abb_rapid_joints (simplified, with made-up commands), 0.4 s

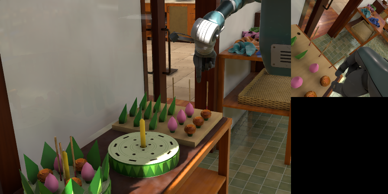R joints 99 54 -121 135 -123 106 -24, 393 -244 220, 6 -5 -100, 32 -95 7, 4, tips 15 32 125, 16 59 125, 6 43 74, -10 40 66, -22 39 59. Torso joints 820. Base. Camera -67 937 601, 47 -81 -34, -87 -49 -4
MoveAbsJ [99.1,53.9,-121.3,135.4,-123.0,106.0,-24.4], v10, fine, tool0;
g_MoveTo 3.6;
Set_thumb [15.2,32.4,124.6];
Set_index [16.2,58.6,125.5];
Set_middle [6.2,43.4,74.1];
Set_ring [-9.7,40.0,66.1];
Set_little [-21.7,39.1,59.2];
Set_torso [820.3];
Set_base [0.0,0.0,0.0];

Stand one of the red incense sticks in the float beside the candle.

MoveAbsJ [100.6,72.6,-125.2,134.3,-128.9,106.9,-27.3], v300, fine, tool0;
g_MoveTo 0.5;
Set_thumb [16.0,43.0,121.1];
Set_index [17.3,48.6,121.7];
Set_middle [6.2,43.4,71.5];
Set_ring [-9.8,40.0,63.5];
Set_little [-20.9,39.1,57.4];
